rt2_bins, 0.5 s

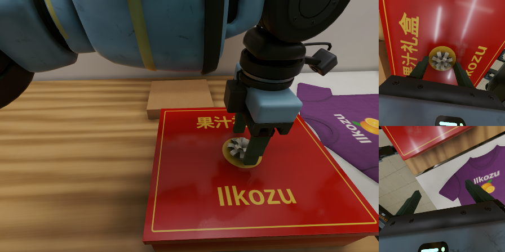R 378 -371 189, -1 0 -100, 98 -18 -1, 110. L 428 -111 121, 0 -1 -100, -100 1 0, 63. Base. Head -3 43. Camera 229 -4 348, 73 -4 -68, -5 -100 0

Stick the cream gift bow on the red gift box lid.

0 128 128 128 128 128 128 0 128 128 139 128 128 128 110 128 128 128 128 128
